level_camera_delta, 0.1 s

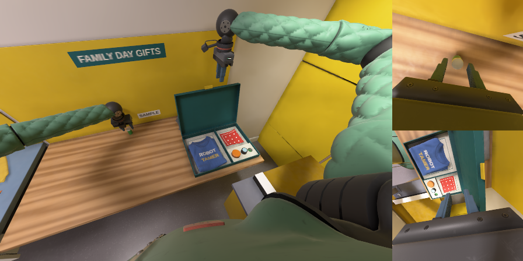R 119 312 631, 0 100 0, -31 0 95, 30. L -469 664 609, -8 97 23, 95 0 32, 47. Base. Head -18 48. Camera 723, 0 75 66, 100 0 0

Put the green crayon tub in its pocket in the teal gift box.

R500500500500500500501 L499515502500500500495 B500500500
